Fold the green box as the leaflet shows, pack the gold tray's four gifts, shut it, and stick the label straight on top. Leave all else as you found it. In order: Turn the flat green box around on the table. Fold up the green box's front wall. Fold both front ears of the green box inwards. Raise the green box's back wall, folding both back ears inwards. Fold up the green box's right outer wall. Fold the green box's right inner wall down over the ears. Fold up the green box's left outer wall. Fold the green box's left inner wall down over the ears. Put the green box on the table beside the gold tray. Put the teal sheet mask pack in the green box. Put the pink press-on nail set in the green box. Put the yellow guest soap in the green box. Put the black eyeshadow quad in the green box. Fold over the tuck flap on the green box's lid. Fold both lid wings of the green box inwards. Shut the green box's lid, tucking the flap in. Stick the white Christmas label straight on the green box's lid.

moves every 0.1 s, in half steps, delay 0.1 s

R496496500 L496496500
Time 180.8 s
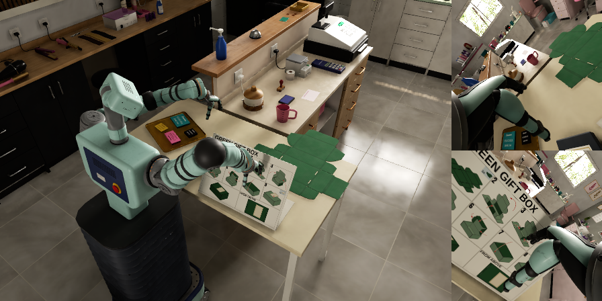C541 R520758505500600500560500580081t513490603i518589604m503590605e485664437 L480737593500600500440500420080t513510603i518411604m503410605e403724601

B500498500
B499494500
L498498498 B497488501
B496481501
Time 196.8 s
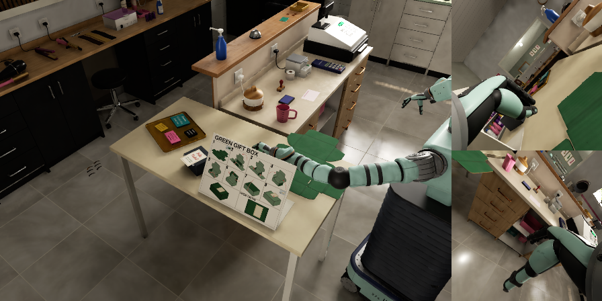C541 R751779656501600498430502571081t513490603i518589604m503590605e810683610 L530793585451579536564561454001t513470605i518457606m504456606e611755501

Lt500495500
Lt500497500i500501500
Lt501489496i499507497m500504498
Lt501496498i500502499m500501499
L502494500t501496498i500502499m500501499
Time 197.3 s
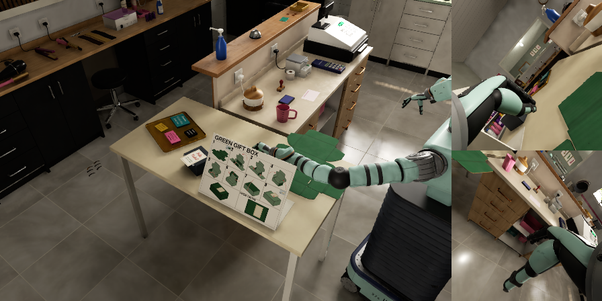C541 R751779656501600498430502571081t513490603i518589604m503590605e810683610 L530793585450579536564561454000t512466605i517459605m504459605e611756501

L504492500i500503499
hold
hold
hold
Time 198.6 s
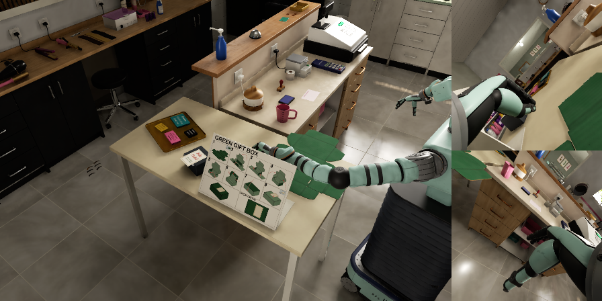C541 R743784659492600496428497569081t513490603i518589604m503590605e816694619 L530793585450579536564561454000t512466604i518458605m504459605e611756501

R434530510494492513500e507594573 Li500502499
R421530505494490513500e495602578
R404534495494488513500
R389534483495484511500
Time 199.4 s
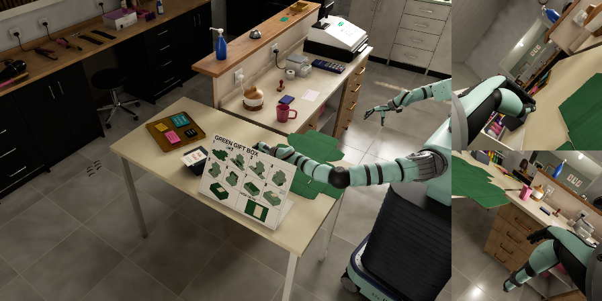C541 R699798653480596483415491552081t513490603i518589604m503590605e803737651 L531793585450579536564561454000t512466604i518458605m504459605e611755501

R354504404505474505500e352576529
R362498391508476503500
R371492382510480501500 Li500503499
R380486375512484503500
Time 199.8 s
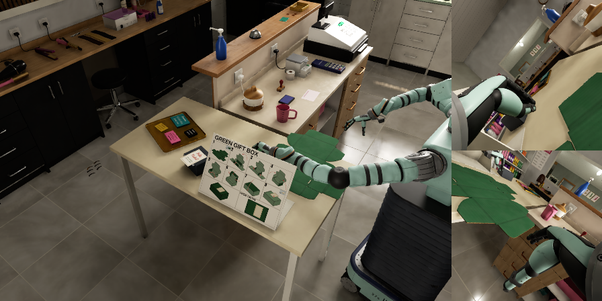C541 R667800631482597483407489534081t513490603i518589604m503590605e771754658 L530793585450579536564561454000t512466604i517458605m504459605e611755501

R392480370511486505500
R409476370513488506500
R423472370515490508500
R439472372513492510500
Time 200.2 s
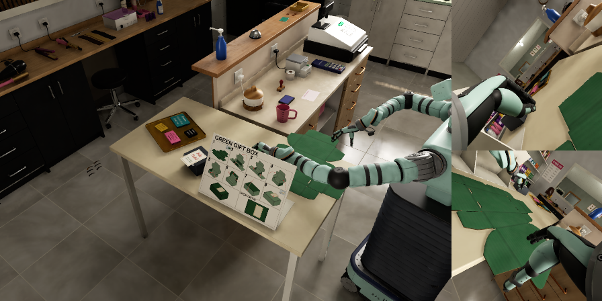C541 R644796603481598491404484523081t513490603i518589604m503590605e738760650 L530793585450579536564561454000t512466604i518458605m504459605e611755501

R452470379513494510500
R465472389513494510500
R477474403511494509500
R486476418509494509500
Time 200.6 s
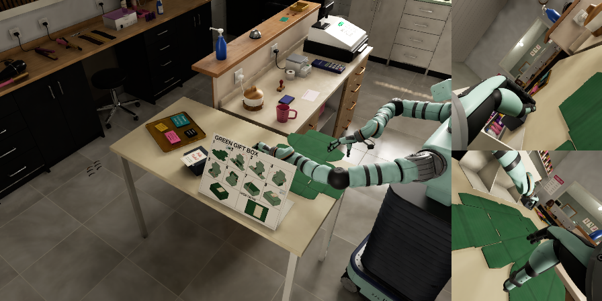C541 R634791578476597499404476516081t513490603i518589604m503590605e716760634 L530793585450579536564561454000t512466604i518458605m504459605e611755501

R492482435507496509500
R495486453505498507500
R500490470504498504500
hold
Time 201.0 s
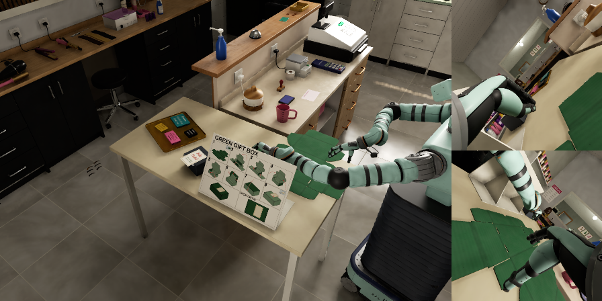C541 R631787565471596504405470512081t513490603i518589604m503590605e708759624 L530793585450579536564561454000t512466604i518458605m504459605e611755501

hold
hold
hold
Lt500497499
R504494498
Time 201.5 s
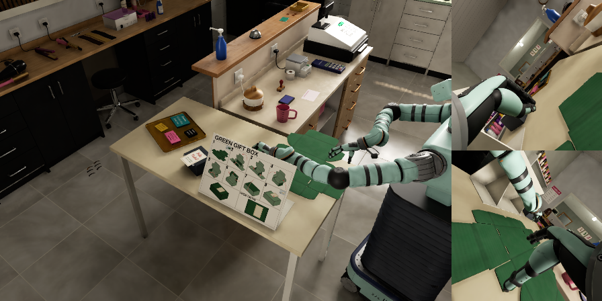C541 R631787564470595504405470512081t513490603i518589604m503590605e707759623 L530793585450579536564561454000t512466604i518458605m504459605e611755501

R506494501e500490504
R506494501e500492504
hold
hold
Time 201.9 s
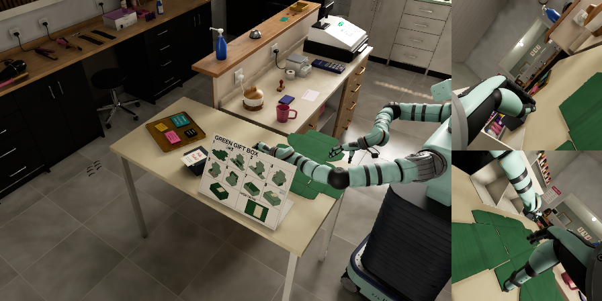C541 R632787564470595504405470512081t513490603i518589604m503590605e707758623 L530793585450579536564561454000t512466604i518458605m504459605e611755501

hold
R502500500t500505501i500495501m500495500
R504502500 L504500500
R504506498t500504501i500494501m500495500 L504502500
R504508500500498498500t500506500i500495500m500495500 L502502498
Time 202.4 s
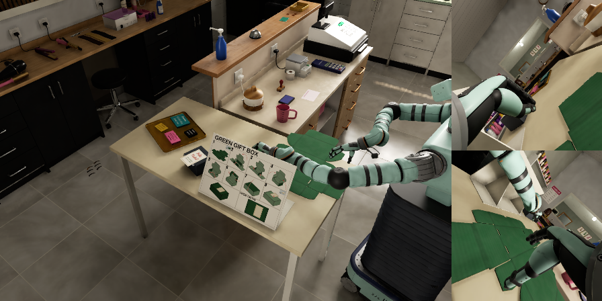C541 R632787564470595504405470512079t513493604i518585605m503586605e707759623 L530793585450579536564561454000t512466604i518458605m504459605e611756501

R502508500i500495500m500495500 L502504498
R502508500t500504500i500496500m500495500 L504504500
R504508498t500505500i500496500m500495500 L504504498t501496499i500503499
R504508498498500500500t500505500i500496500m500495500 L502504498
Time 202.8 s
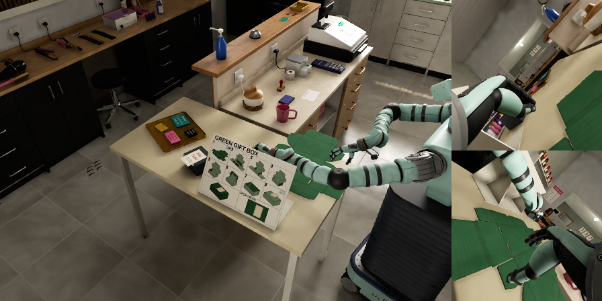C541 R632790564471596504405471511067t513499604i518578605m504580605e707760623 L530795585450579536564561454000t512466604i518458605m504459605e611757501

R504510500t500505500i500496500m500495500 L502504498500502500500
R504510500500498498500t500505500i500496500m500495500 L504504500
R504508500t500505500i500496500m500495500 L504502500
R502508500t500505500i500496500m500495500 L504502500
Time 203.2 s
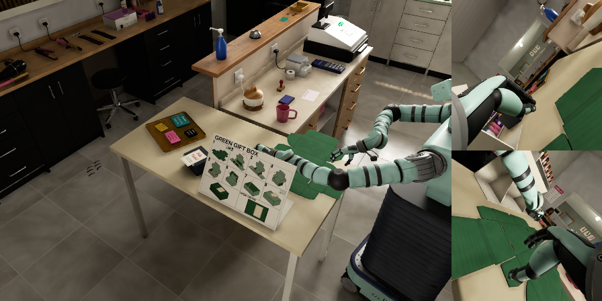C541 R632793564472596503405472510056t513505604i518574605m504574605e708761623 L530797585451579536564561453000t512466604i518458605m504459605e612758502

R502508500t500504500i500496500m500495500 L504502498
R504508500t500504500i500495500m500495500 L504504498
R504508500500500498500t500504500i500495500m500495500 L502504498
R504510500t500504500i500495500m500495500 L502504498
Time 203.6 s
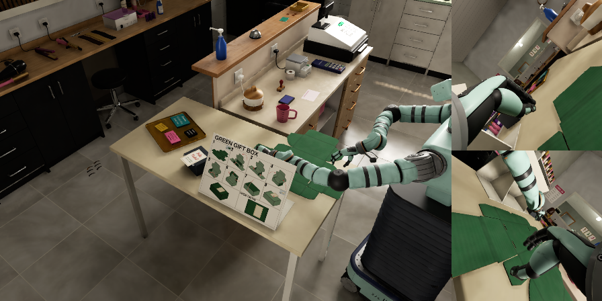C541 R632795564472596503405472510045t513510605i518568605m504568605e708763623 L530798585451579536564561453000t512466604i518458605m504459605e612760502

R502510498t500504500i500495500m500495500 L504504500
R502508498500498500500t500504500i500495500m500495500 L504504500
R504508500t500504500i500494500m500495500 L504502500
R504508500498500500500t500504500i500494500m500495500 L504502500
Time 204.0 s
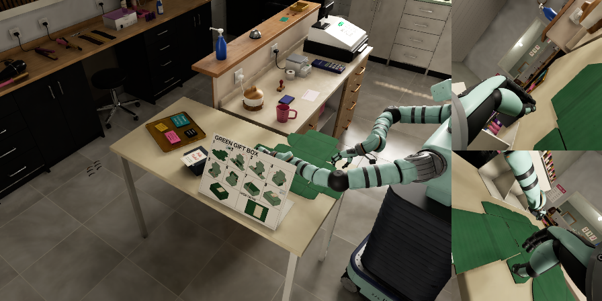C541 R632798564473596503404473510035t513515605i518562606m504562605e708764623 L530800585451579536564561453000t512466604i518458605m504459605e612761503

R504508500498500498500t500504500i500494500m500495500 L504502498
R502508500t500504500i500494500m500495500 L502504498
R502510500t500505500i500494500m500495500 L502504498
R504510500t500505500i500494500m500495500 L504504498
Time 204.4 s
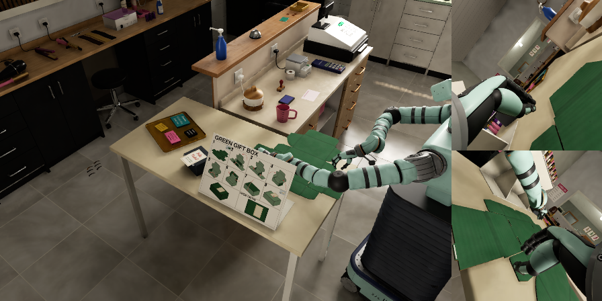C541 R632801564474597502404474510023t513519605i517555606m504555605e709765623 L530802585451579536564561453000t512466604i518458605m504459605e613762503

R504508500500498500500t500505500i500494500m500495500 L504504500500502500500
R504508500t500505500i500494500m500495500e500496500 L504504500
R504512500t500505500i500493500m500495500 L504506498
R502514498500500498500t500505500i500494500m500495500 L504510498
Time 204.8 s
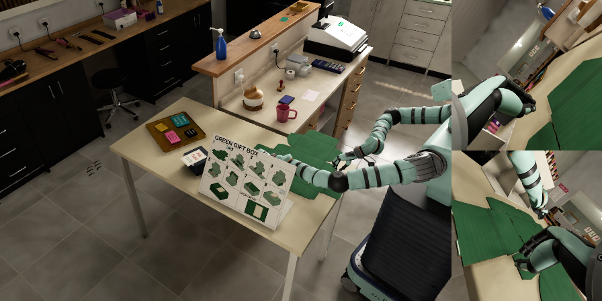C541 R632804564474597502404474509009t513526605i518547606m504548605e710766623 L530804585451579537564561453000t512466604i518458605m504459605e614764504

R502520498t500505500m500495500 L504518500
R502524500500500500500t500505500m500495500 L502522500
R504520500t500505500 L502518498
R504514500t500506500 L504512500
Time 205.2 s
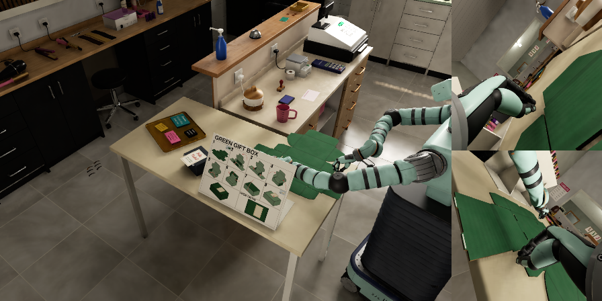C541 R632808564475597502404475509000t513530605i517541605m504543606e710768622 L530808585451579537564561453000t512466604i518458605m504459605e615767506

Rt500505498i500498499m500498499
R502504500t501509497i500495498m500498498 Lt502491497i499507497m500503499
Rt502517493i499490496m500495497 Lt502486495i498511496m500505498
Rt505535479i497478487m501489493 Lt501495498i499505498m500502499
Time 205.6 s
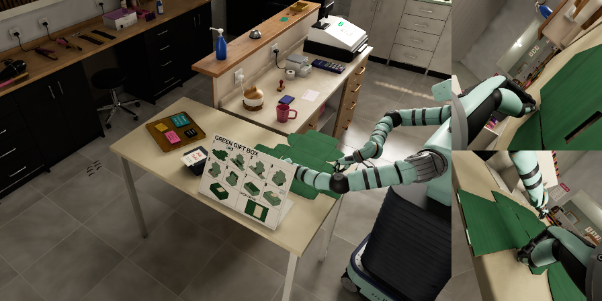C541 R632810564475597502404475509000t512534605i518540605m504541605e710769622 L530810585451579537563561453000t512465604i518458605m504459605e616769507

Rt505532481i497480488m501490494 L502498500t501499499i501502499m501500500
R502500500t504519490i499488494m501495497 Lm501500500
R502498498t503514493i499492496m501496498 Lt501493497i500506497m500503498
R502500498t502506496i501496498m500499499 L502498500t503480490i498516493m500508496
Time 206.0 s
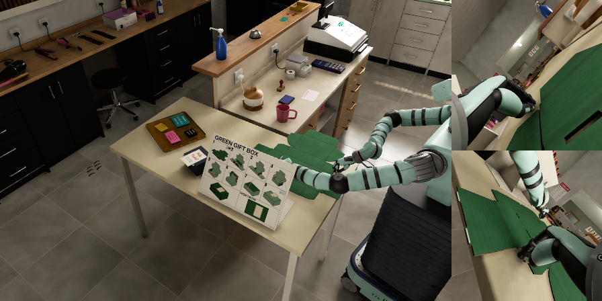C541 R632811564475597502404475509000t511540602i517538604m503540604e710769622 L530810585451579537564561453000t512464603i518457605m504459605e616769507

R502502500t504518490i501488494m500494497 L502498500t504476486i498518490m500509494
Rt507529480i499479487m501489493 Lt503484492i499512494m500506497
Rt507529480 L504496500t502493497i501506498m499502499
Rm501489494 L504496500t501502500i503501500m499500500
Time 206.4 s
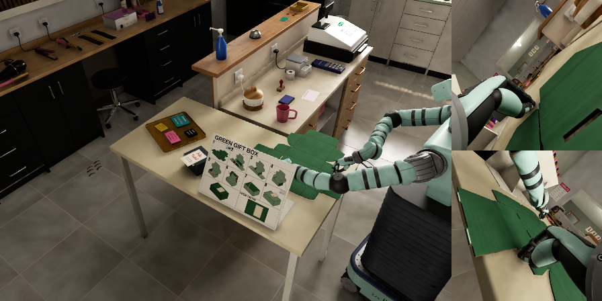C541 R632811564475597502404475509000t510540601i517537603m503541604e710769621 L530811585451579537564561453000t511462602i516459605m505460605e616770508

Rt507528481 Lt501503500i504501500m500499501
Ri498481488m501488494 Li501500500
Rt507529481 Lt500502500
hold
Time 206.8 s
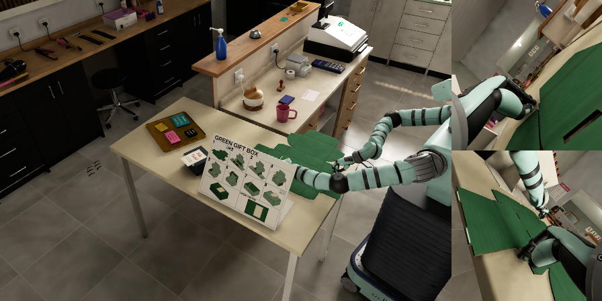C541 R632811564475597502404475509000t511541601i517536603m504541604e711769621 L530811585451579537563561453000t511464602i519459605m503459605e616770508

R502502500t506526483i499483489m500490494 L502498500t501496498i499503498m500502498
R502504500t504520488i500488493m500493496 L502500500t503482491i498512494m501507496
Rt502513493i500493496m499495498 L502500502t505472482i497520488m501511493
Rt501505497i502498499m499498500 Lt505477486i499518489m501510495
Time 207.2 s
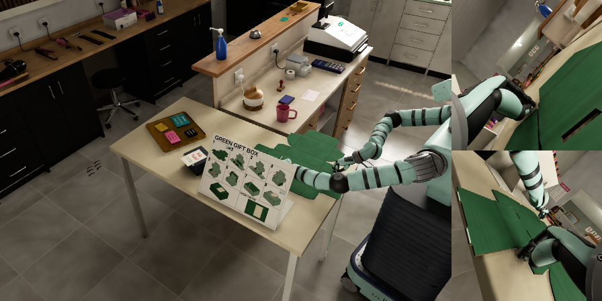C541 R632811564475597502404475509000t510541601i516536603m502541604e710769621 L530811585451579537563561453000t509462601i515463604m503459605e616770508

R500504502t501497500i505503502m500501502 L500500500t505482490i501512492m501509495
Rt501496500i505504502m500502502 Lt504486494i500508495m498508496
L502500502t503491497i500506497m497507497
Lt503496500i501503500m499505498
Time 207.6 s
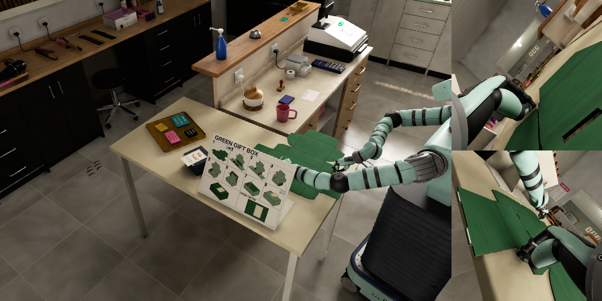C541 R632811564475597502404475509000t511539601i520539605m502540604e710769621 L529811585451579537563561453000t509461600i517464602m503458606e616770509

Lt504499501i501501500m501504498
Lm501504498
L502500500
R500504500 L504500498
R496504502 L508500499t504498501i499503499
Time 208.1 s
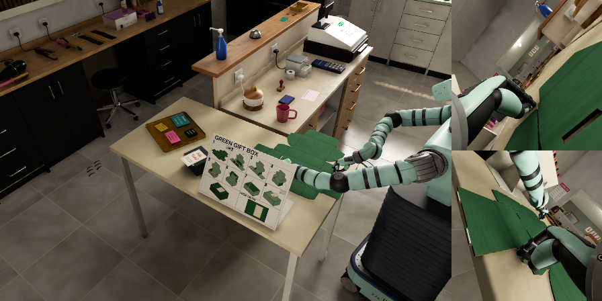C541 R632811564475597502404475509000t511538601i521540605m502540604e710769621 L529811585451579537563561453000t510461602i518463604m503457606e616770509

R494504501500500502500t499498500m499503503 L510498497502500498500
R492504501500502502500 L515498496502498496500i499504498
R496504502500500500500 L517498490500498496500
R504504504498498496500 L520498480496498496500t504500500i500501500m501504498
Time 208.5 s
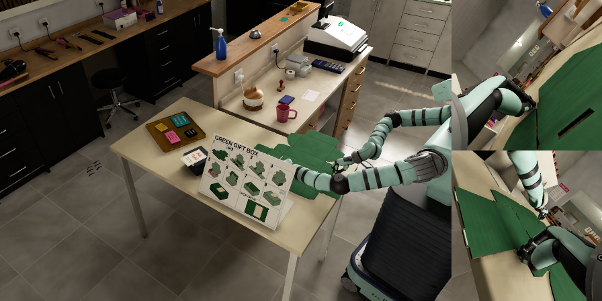C541 R631811564474597502404474509000t511537601i521540605m503538603e710769621 L531811585452579537564561454000t510460602i517462604m503457606e616770506

R519504508499494490500t499499500i499500500 L526498467491498491500t504498499i500502499m501504497
R535504512500490484500i499499500 L532498453487498488500
R543504513498488482500m499504503 L537496446486496484500t503498499i499507497m500507497
R543504513498488482500 L541496444484494482500
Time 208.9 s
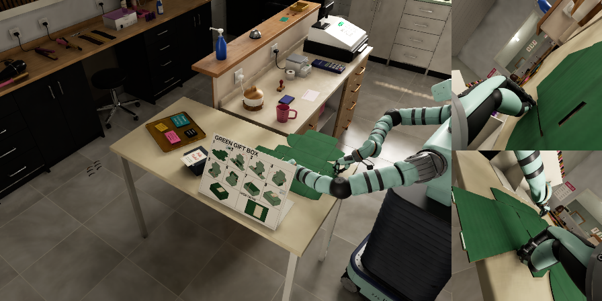C541 R635811566482598501402482504000t511536601i520540605m502539604e712767625 L537811576457585531570553452000t510459602i518460605m503455606e613762492

R543504515500488482500 L541498446486496480500t503500501i499505498m501506498
R540504517500488482500 L542498449486498480500t503499500i499505498m501506497e495444461
R540504517500488484500 L546500451484500480500t504497500i499506498m501507497
R542504519500488486500m499504502 L548500453482504480500t504497499i499507497
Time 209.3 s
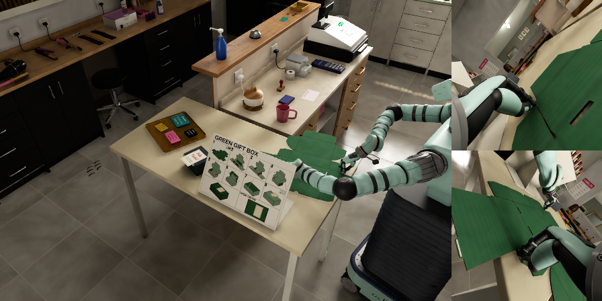C541 R643811568493600500400493496000t511536601i520540605m502539604e714764630 L545811565466592521577540449000t510460602i518461604m503455607e612753484

R544504521499490490500 L549500458482510482500t503499500i499505498m501506497
R544504523500490496500 L553502460480514484500
R543506525500492498500i500499500 L555502460480514485500t503501501i499500500m501504498
R541504527500494498500e532494532 L555502462479514487500t503500500
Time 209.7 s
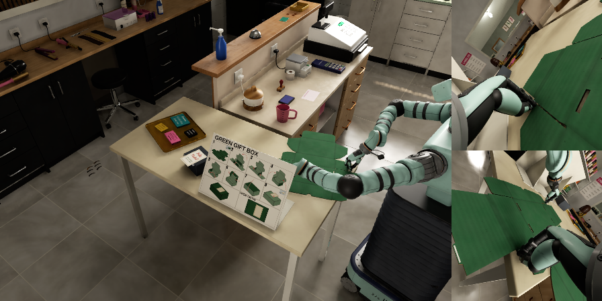C541 R652811572499600500401499487000t511536601i520540605m502540604e719762636 L555810555480597510577522441000t510460602i518462604m503456606e613742477

R539504527500494498500 L555504462479514489500i499502499
R537504529t500500501 L555504462483514492500t503498499m500505497
R533504528500496498500m500502502 L555504462489516495500t504494498i499506498m500507497
R529506530500496498500 L557504460495516495500t504493497i499506497
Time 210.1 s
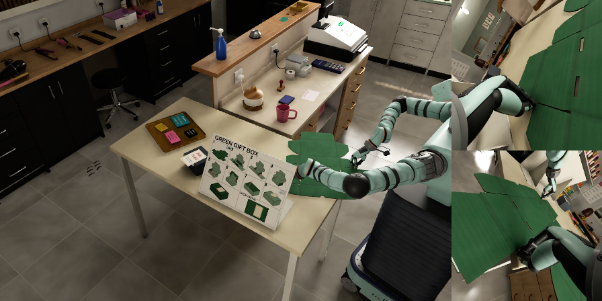C541 R660811578500600500401499483000t511536601i520539605m502540604e726761643 L567810546487599497572508431000t510460602i518461604m503456606e616735470

R525506531i499500500 L557504460498516498500t504492497i499507497m501507497
R522508533500498500500 L557504460498516500500
R518510534 L555504462498520500500t505490496i499510495m501509496
R512508534500498498500 L555504462500524498500t505488495i499510495m501509496
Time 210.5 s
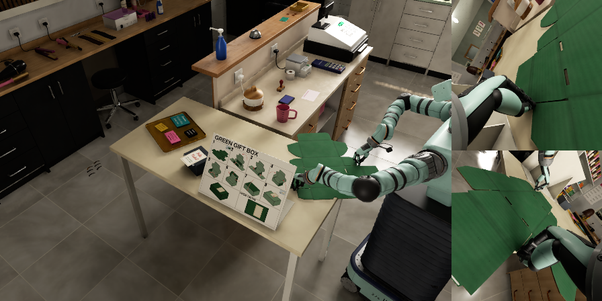C541 R665811584500600500402500481000t511536602i519540605m503540605e734760648 L579810537488599496564505423000t509460602i517463604m503457606e621729462

R506506533t500501500 L553504460500530498500i499510495
R502502532 L553504460500536498500t505486494i499510495m502509496
R496502534 L553504460500538498500t505486493i498511494m502509495
R490500533500502500500m500501500 L553504460500538500500t505485492i498513493m502509495
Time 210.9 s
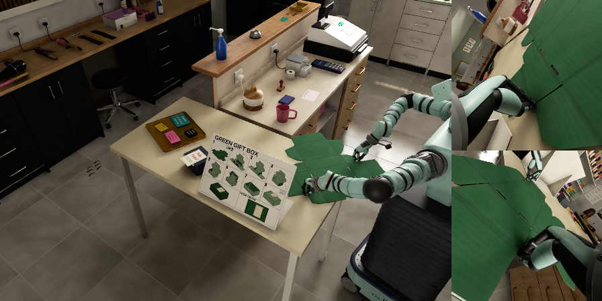C541 R667813591500600500402500480000t511536602i519540605m502541606e739759651 L591810529488599499546504411000t510460602i517463604m502458606e628723455

R486500531 L546504467500532500500t505484492
R485498524500502500500 L541504475500526500500t505483491i497515492
R483498522m500501500 L539506478500524500500t503491495i499511495m501506497
R477498523500504502500 L539506480498526500500t502499499i500506497m501503498e512498487
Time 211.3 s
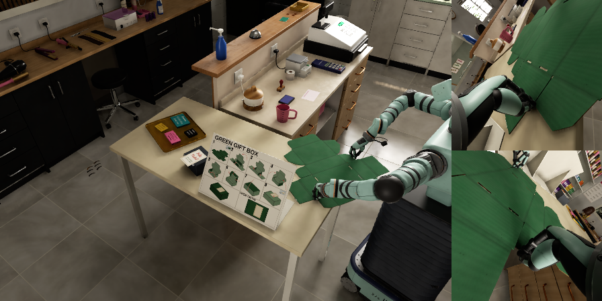C541 R664813598501600500402501481000t511536602i519540605m503541605e741758652 L601810522488599502525505403000t511459602i518461605m502459606e633717450

R471498527 L543506481498530500500t501504501i502504499m501502500e514506486
R465498526500506500500m500499500 L546504483500532500500i503497501m501499500e514506484
R456498529502508500500 L548504484500530500500t501497498i500499500m500499500e514504486
R448498530502510502500 L550504486500530498500t503482491i499509495m500504497
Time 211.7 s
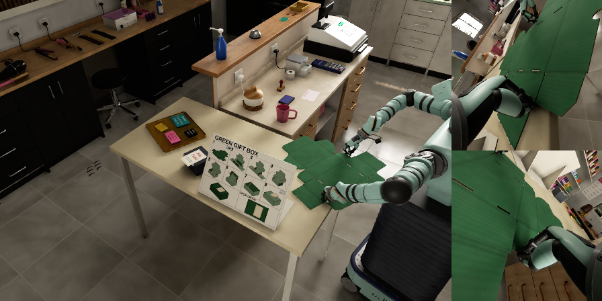C541 R657813604500600499401500484000t510536602i519538604m502542605e739757651 L609810517488599503506504400000t511462602i519463604m503462604e638716446

R442498527499512506500 L548506490500526498500t504476486i498515492m501507496
R441496525499516510500 L545506495500520500500t506476487i499515491
R441496525500518516500t500500499 L542508499500518500500t507475486i501516491
R443498523501520524500 L540510501500518500500t507475485i499516490m502509495
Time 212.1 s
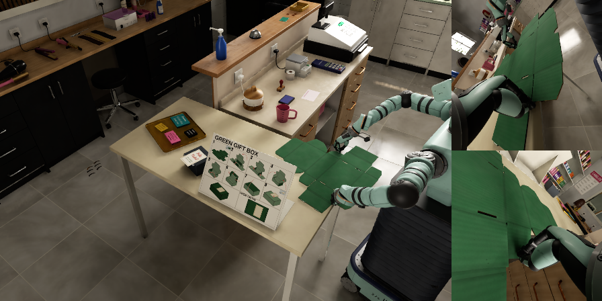C541 R644813610497600499400497493000t510536602i519539605m502541606e733757648 L619811515489599506489505401000t510460601i516464603m503460604e642716443

R442498517501520528500m501499499 L538510504498516500500t507474484i498517489
R440498515503520529500 L536510506498514500500m502509495
R440496513503518529500 L533510510500514500500t507474483i498517489
R440496511505516529500t500501500m500499500e478536467 L532506516500512500500t505480488i499512493m502507497
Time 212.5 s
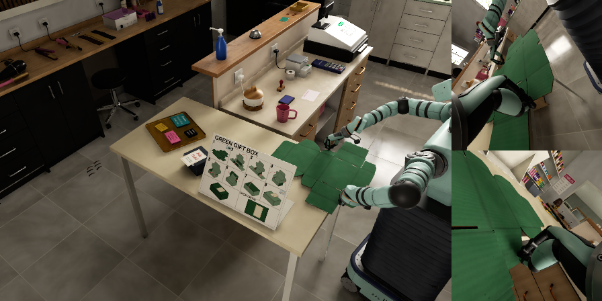C541 R630813614479598501403479508000t510535601i519539604m503541605e729765643 L628812515490599507478504403000t511457601i517466602m502461603e642716443

R439496509505512527500e474532465 L532500520500510500500t505479486i498515491m502510495
R439498507505506527500e472532460 L532500522500510500500t506480488i497516490
R451496504503502523500 L526498519500508500500t505487493i498512493m502508496
R466494500502500516500i501502501 L520496515500506500500t503494498i499504498m500504498
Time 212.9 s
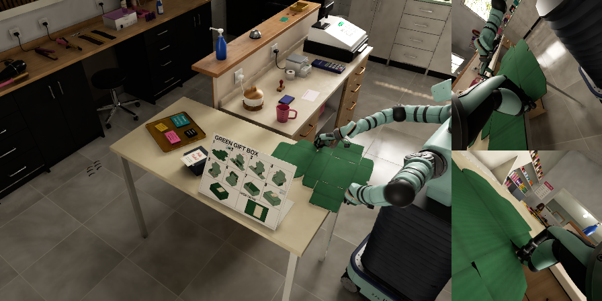C541 R616812617461592506409461515000t510535601i518537604m503541606e724772636 L635813519490599508470504405000t511455600i517466602m503460605e639717446

R479498493501500510500 L513498508t503491496i499505497m500505497
Lt504490495i499506496
Ri503509504 Lt506482489i499513492m502509494
Rt501502499 Lt506479486i498515491m502510494
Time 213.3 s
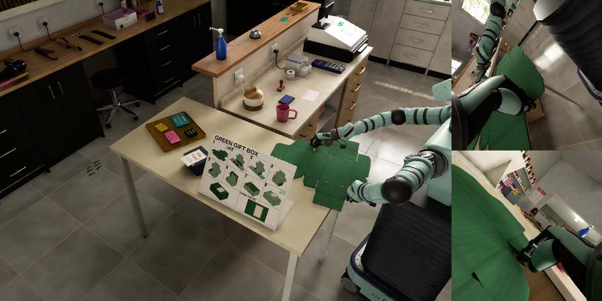C541 R612812618454589507413454515000t508533602i516530600m503541606e722774633 L638813521491599508467504406000t511455600i517465602m502460605e637717447

Ri504510504 Lt506477484i498516490m502511493
Li498516489
L498500498t506477484i498517489
Ri505511505 L496502496
